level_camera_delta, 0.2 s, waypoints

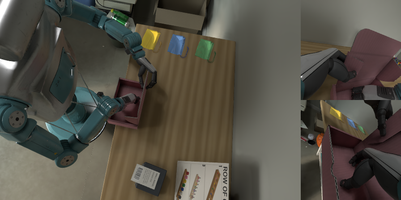R -28 1102 328, 1 100 0, 84 -1 54, 59, tips 15 8 124, 21 82 125, 4 82 125. L 53 970 379, -18 50 -85, -98 0 21, 6, tips 15 -38 122, 20 -57 123, 4 -59 123. Base. Camera 1919, 8 95 30, 100 -8 0

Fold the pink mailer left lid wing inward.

R498512498500500501497t500503500i500501500m500501501 L501501498500500500494t501493498i500507498m500503500 B500500500
